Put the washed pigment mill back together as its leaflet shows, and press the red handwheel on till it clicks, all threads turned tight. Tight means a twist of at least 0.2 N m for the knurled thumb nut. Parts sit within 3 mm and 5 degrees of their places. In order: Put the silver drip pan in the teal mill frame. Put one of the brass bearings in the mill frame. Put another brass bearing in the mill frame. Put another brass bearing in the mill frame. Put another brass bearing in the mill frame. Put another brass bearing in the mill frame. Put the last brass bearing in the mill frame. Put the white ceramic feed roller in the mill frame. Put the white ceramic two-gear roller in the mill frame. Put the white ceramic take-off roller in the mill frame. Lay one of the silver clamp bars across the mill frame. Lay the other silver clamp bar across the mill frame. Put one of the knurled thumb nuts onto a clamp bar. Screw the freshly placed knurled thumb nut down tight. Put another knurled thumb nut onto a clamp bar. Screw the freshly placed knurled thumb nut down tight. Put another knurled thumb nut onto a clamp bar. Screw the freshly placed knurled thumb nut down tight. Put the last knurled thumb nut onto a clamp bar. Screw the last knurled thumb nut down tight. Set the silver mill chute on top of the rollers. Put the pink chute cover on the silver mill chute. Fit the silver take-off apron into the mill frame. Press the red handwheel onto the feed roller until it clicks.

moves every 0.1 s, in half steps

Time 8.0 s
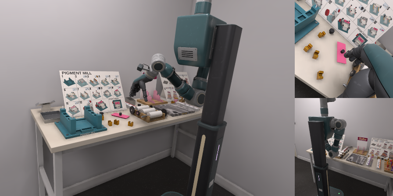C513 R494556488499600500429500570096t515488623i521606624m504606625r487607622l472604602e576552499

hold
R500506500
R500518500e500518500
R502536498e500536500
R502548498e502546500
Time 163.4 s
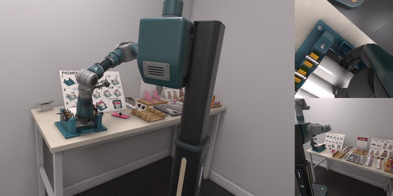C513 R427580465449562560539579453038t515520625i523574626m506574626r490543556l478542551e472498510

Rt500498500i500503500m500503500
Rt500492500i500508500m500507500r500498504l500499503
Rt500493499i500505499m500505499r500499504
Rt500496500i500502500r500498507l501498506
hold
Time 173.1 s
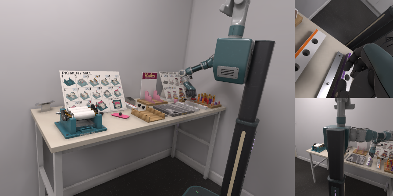C513 R602580629500600499562500422009t518530606i518564608m506543574r490540566l479539560e648494623

B497488499
B498493499
hold
hold
R500498496
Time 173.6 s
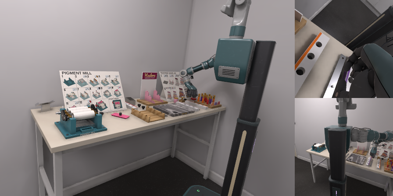C513 R604580631500600500562500421009t518530606i518564608m506543574r490540566l479539560e651494625

R495502493
R489510489
R484520488502498500500
R486528488
R491536491
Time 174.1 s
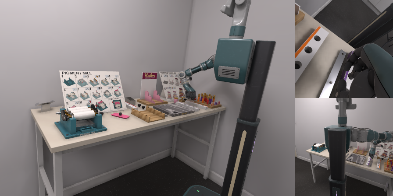C513 R601585629501600500563500422009t518530606i518564608m506543574r490540566l479539560e648496625

R497540494
R500534496500498502500
R501524496
R500512498
hold
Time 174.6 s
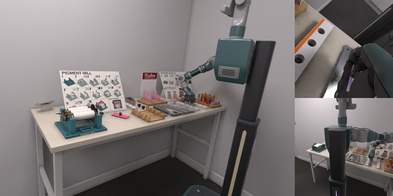C513 R601592628500600500563500422009t518530606i518564608m506543574r490540566l479539560e645500625

hold
hold
R499504494500502500500
R497510492500504500500
R499518494
R500522496
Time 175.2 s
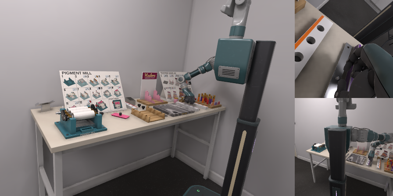C513 R600595628500600500562500421009t518530606i518564608m506543574r490540566l479539560e644501625

R502524498
R502522498e484508500
R502518498
R500512496
R500506496
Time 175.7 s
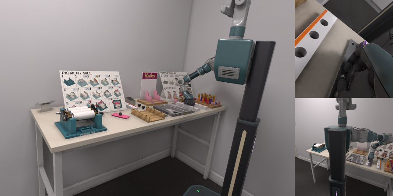C513 R600600628500600500562500421009t518530606i518564607m506543574r490540566l479539560e642503624

hold
hold
Rt500503501i500498501
Rt500505501i500496501
Rt500505500
Ri501495501
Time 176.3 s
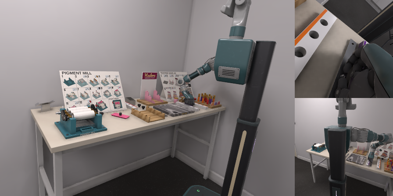C513 R600600628500600500562500421003t518534606i518560607m506543574r490540566l479539560e641503624

Ri501495500
Rt500497500
Rt500496500i500496500
Ri500496501
hold
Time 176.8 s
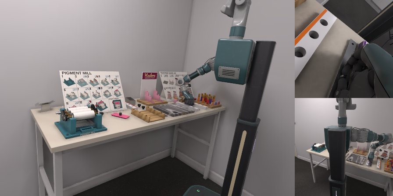C513 R600600628500600500562500421002t518531606i519553607m506543574r490540566l479539560e641503624

Ri500496501
Rt501510496i502493496m500500499r500500499l500500499
Rt502520490i503485489m500500497r500500497l500500497
Rt503525484i504481483l501500497
Rt503523485m500500497r500500497
R502502498t503524484i504479483m500500497r500500497l501501498
